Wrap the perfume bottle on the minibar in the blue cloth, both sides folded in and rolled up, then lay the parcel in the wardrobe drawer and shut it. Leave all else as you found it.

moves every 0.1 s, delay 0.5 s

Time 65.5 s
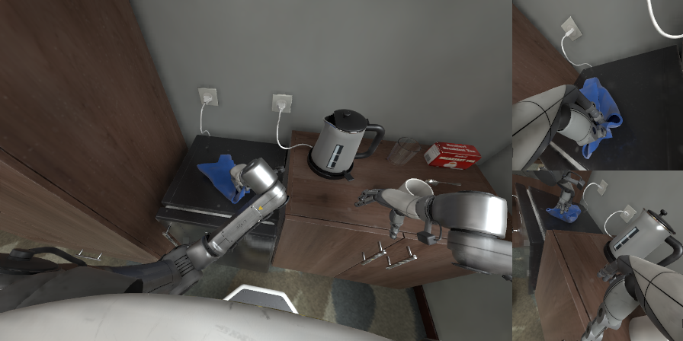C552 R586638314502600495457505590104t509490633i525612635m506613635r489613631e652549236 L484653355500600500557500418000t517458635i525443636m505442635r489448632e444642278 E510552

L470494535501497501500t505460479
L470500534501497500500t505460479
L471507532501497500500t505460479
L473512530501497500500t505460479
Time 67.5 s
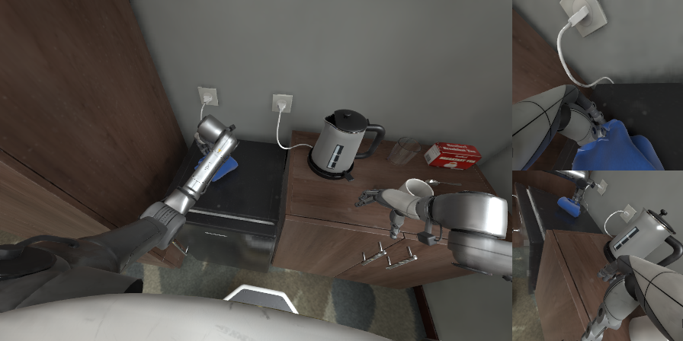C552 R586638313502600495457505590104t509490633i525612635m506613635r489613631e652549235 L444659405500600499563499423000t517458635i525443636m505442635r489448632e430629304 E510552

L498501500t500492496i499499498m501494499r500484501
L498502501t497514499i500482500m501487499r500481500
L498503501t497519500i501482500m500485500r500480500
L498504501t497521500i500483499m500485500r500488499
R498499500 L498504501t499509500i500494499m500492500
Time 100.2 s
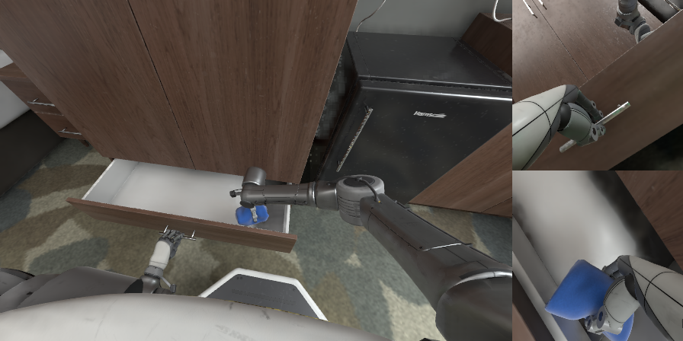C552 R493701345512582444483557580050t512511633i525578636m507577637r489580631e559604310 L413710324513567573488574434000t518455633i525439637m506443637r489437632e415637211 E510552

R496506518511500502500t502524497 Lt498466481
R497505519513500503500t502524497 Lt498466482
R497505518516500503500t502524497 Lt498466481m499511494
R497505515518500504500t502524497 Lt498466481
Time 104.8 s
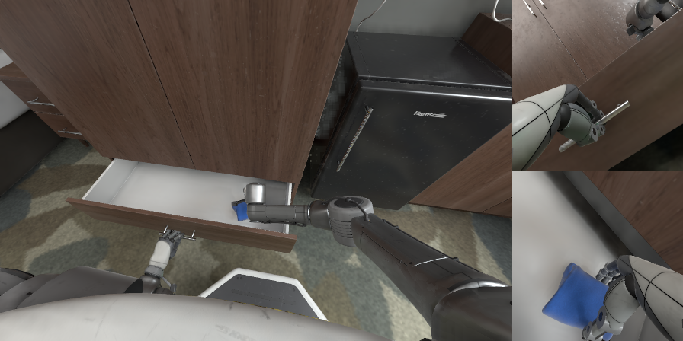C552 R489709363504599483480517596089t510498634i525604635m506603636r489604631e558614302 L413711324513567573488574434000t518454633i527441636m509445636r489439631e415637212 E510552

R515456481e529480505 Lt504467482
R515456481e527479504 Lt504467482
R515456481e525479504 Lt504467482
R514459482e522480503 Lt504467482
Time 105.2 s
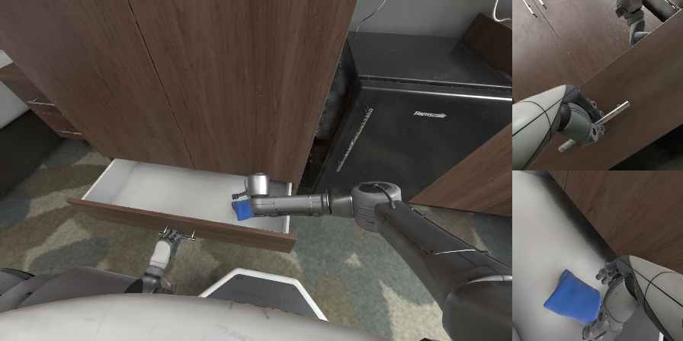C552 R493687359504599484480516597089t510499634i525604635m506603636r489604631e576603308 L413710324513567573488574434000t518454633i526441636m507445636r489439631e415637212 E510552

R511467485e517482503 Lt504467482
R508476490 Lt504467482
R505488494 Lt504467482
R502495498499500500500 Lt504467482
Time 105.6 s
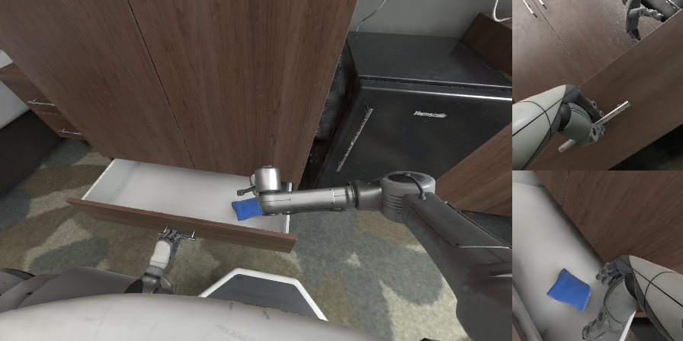C552 R499668351504599484480516597089t510499634i525604635m506603636r489604631e588595310 L413711324513567573488574434000t518454633i526441636m507445636r489439631e415637212 E510552

Lt504467482
Lt504467482
L499496497t504467482
L500496507t504467482
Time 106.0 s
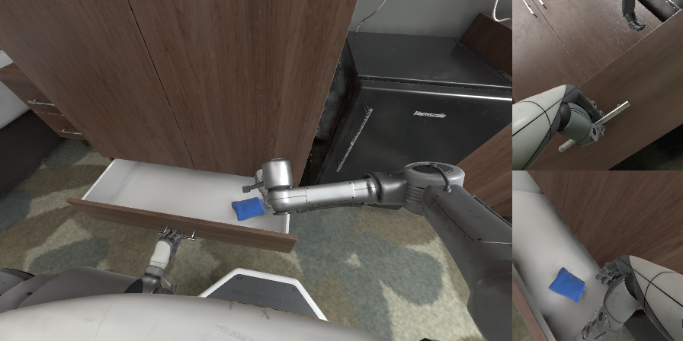C552 R503655345504599484480517596089t510498634i525604635m506603636r489604631e594590310 L413711324513567573488574434000t518454633i526441636m507445636r489439631e415637212 E510552

L502496520t504467482r500505498
L505495535t504467482i495520491r500502500
L508493547t504466482i495518490r500501500
L510491554t504465482
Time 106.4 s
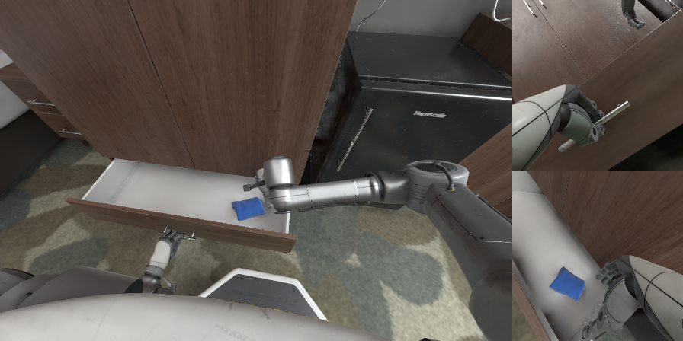C552 R503655345504598483480518596089t510499634i525604635m506603636r489604631e594589310 L413711324513567573488574434000t518454633i526441636m507445636r489439631e415637212 E510552

L511490558t505464482i496517491r500499501
L511490556t504464482
L511490554t504464482
L511490553t504464482
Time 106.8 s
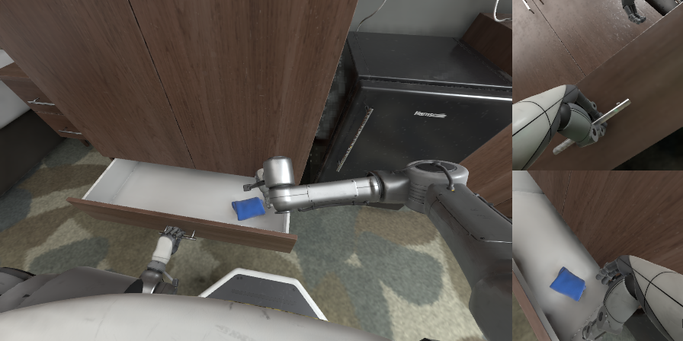C552 R503655345504598483480518596089t510499634i525604635m506603636r489604631e594589311 L414712330513568573488574433000t518456633i524448634m506451633r489444629e416639217 E510552

L511490553t504464482
L511490554t504464482
L511490553t504464482
L510490547t504464482r500500501
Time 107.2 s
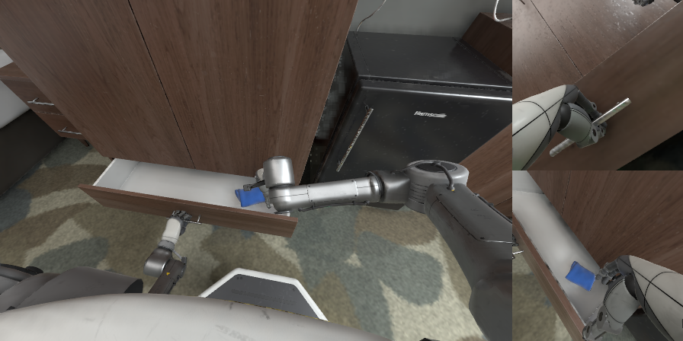C552 R504655345504598483480518596089t510499634i525604635m506603636r489604631e594589310 L417712350513566574489575435000t518456633i525449634m506453632r489446629e417643233 E510552

L509490539499500500500t504464482
L507490529t504465482r500501500
L506490523t504464482r500502499
L505490520t504464481
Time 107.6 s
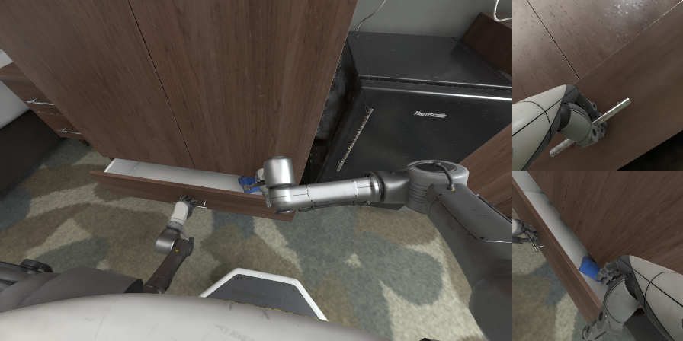C552 R504655345504598483480518596089t510499634i525604635m506603636r489604631e594589310 L421712370513566574489575435000t518456633i525449634m506453632r489447629e420644251 E510552

L505490520t504465482
L506490520t504464482
L506490520t504465482
L505490517t504465482
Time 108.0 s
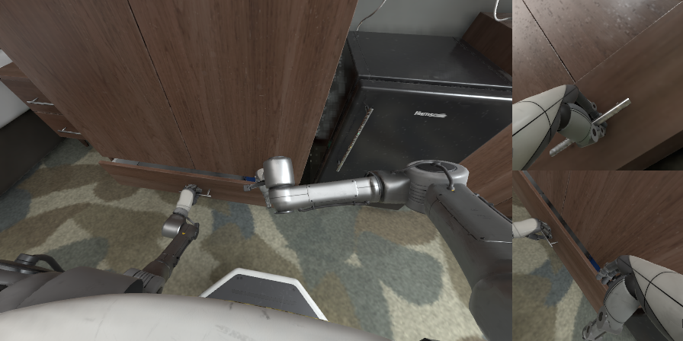C552 R503655345504598483480518596089t510499634i525604635m506603636r489604631e594589310 L423712384513566574489575435000t518456633i525449634m506453632r489447630e422643265 E510552

L505490514t504465482
L504490511t504465482
Lt504464482
Lt504464482
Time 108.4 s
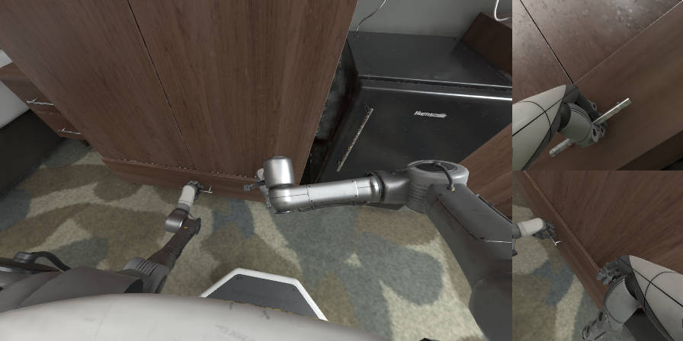C552 R503655345504598483480518596089t510499634i525604635m506603636r489604631e594589310 L424712390513567574489575434000t518456633i525449634m506453632r489448629e424642273 E510552

Lt504464482
L503490507t504466482i495516491m500503497
L503490505t502479490i498505496m500495500r500493502
L503490502t499502499i501489501m501485503r500487502
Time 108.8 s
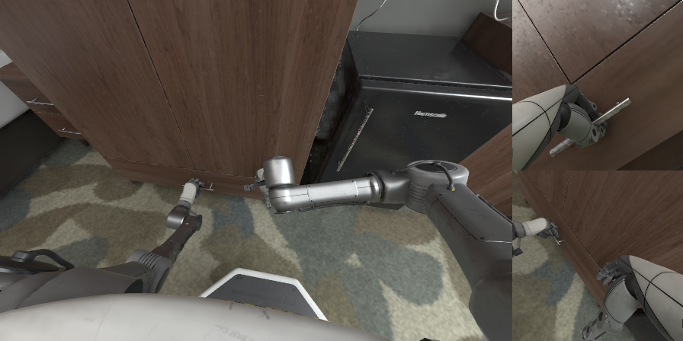C552 R503655345504598483480518596089t510499634i525604635m506603636r489604631e594589310 L424712392513567573489575434000t518456633i525449634m506453632r489448629e424641276 E510552

L502490499t497518502i502478502m500475504r500477502
L501491496t496521502i500479502m501477504r500477502
L500494495t497518501i500481501m500478504r500480502
L500496496t499506500i500484500m499479503r500487501
L500496496i499487500m499477503r500490500
L500496495t500498500m499479502
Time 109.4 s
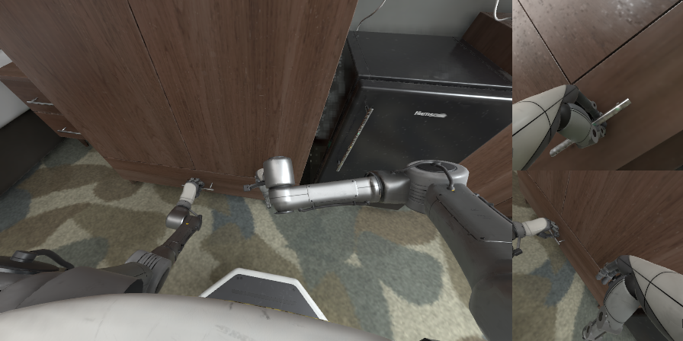C552 R503655345504598483480518596089t510499634i525604635m506603636r489604631e594589310 L424712392513567574489575434000t518457632i525446634m506451631r489444630e424641275 E510552

L500497497i499495501m500483502r500502500
L500497499i500502501r500506500
L500495498i501506501m501493502
L499491494i501506500m501496502
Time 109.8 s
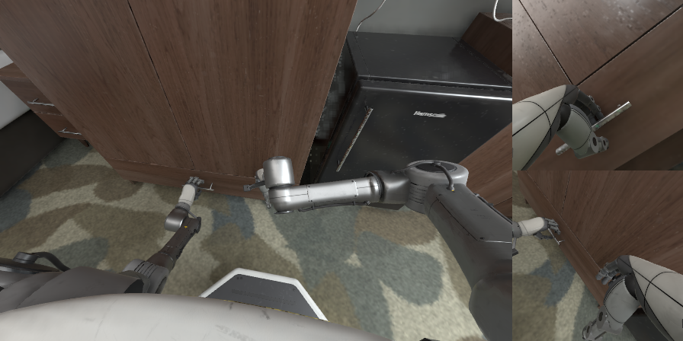C552 R503655345504598483480518596089t510499634i525604635m506603636r489604631e594589310 L424710389513567573489574434035t514477634i525423634m506429633r489420631e423643269 E510552

L497482482i500504500m501499501
L495474471m500508500
L494470467i500501500m500510499
L494469467m500509499
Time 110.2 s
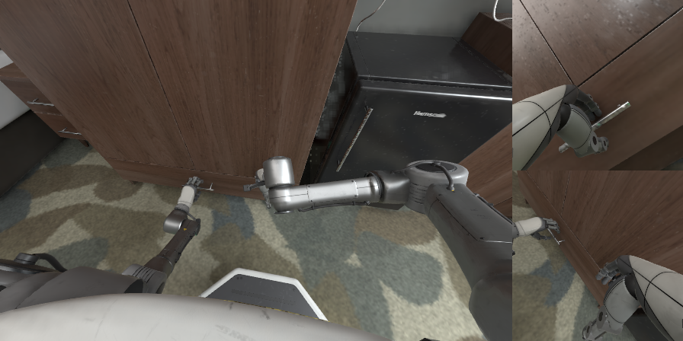C552 R503655345504598483480518596089t510499634i525604635m506603636r489604631e594589310 L424710387513567573489574434043t514476634i524417635m506416635r489420631e422643267 E510552

L494469466
L495470468
L496476474
L497483482
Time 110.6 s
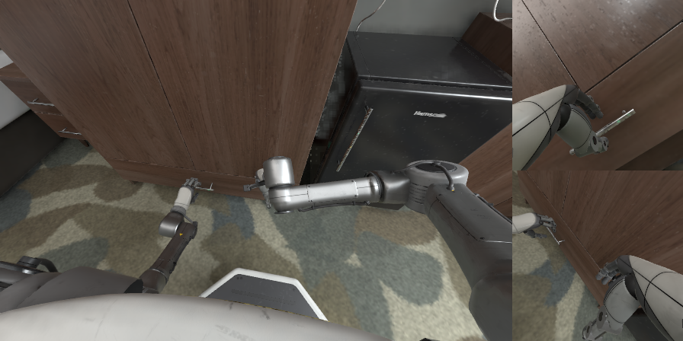C552 R503655345504598483480518596089t510499634i525604635m506603636r489604631e594589311 L422702378513567573489574434040t514476634i525423636m506416636r489422631e419644249 E510552

L499491490
L500496497
hold
hold
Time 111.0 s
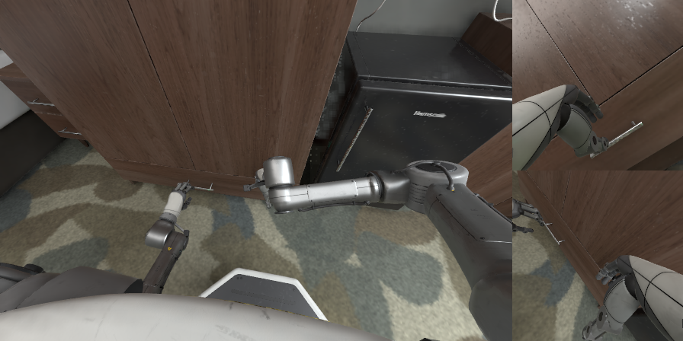C552 R503655345504598483480518596089t510499634i525604635m506603636r489604631e594589311 L420689365513567573488574434037t514476634i525423636m507423636r489422631e415642231 E510552

hold
hold
hold
hold
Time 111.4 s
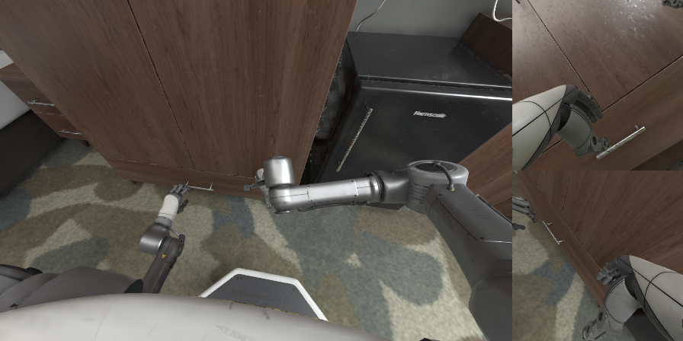C552 R503655345504598483480518596089t510499634i525604635m506603636r489604631e594589311 L419687361513567573489574434037t514476634i525423636m507423636r489422631e414641228 E510552

hold
hold
hold
hold
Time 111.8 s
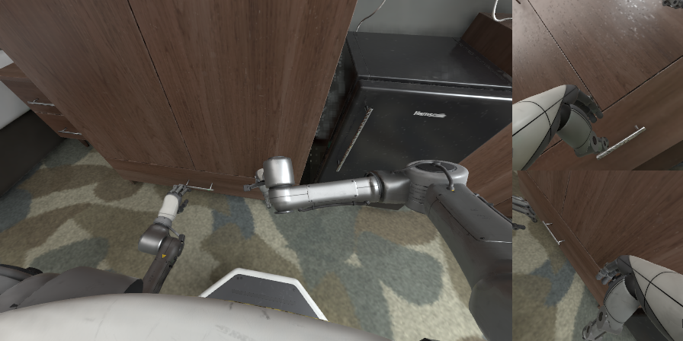C552 R503655345504598483480518596089t510499634i525604635m506603636r489604631e594589311 L419686361513567573489574434037t514476634i525423636m507423636r489422631e414641229 E510552

hold
hold
hold
hold
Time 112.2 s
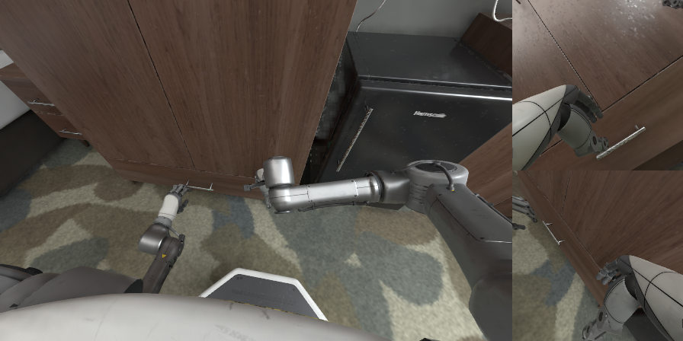C552 R503655345504598483480518596089t510499634i525604635m506603636r489604631e594589311 L419686361513567573489574434037t514476634i525423636m507423636r489422631e414641229 E510552

done
